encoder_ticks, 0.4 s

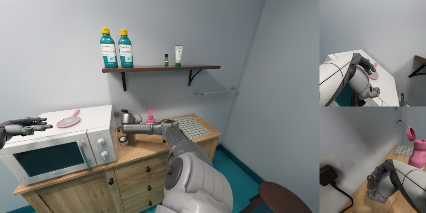R joints 33 66 -40 72 20 -79 152, 667 -758 889, 58 -32 -75, -49 -87 0, 26, tips 15 29 134, 25 71 135, 7 72 135, -11 46 63. L joints 71 19 -38 76 -118 40 -102, 694 -227 1173, -8 -95 -31, -100 9 0, 48, tips 13 -19 134, 26 -83 136, 6 -83 135, -11 -44 72. Torso joints 692. Camera 96 -87 1426, 39 -83 -41, -91 -43 0
2421,2794,1593,2866,2273,1153,3781,26,15,29,134,25,71,135,7,72,135,-11,46,63,2853,2262,1618,2910,708,2501,892,48,13,-19,134,26,-83,136,6,-83,135,-11,-44,72,692

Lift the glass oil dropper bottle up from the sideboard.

2365,2891,1658,3089,2320,1083,3755,11,15,40,131,25,67,134,6,65,133,-11,47,61,2853,2261,1618,2909,708,2501,892,48,13,-19,134,26,-83,136,6,-83,135,-11,-44,72,692
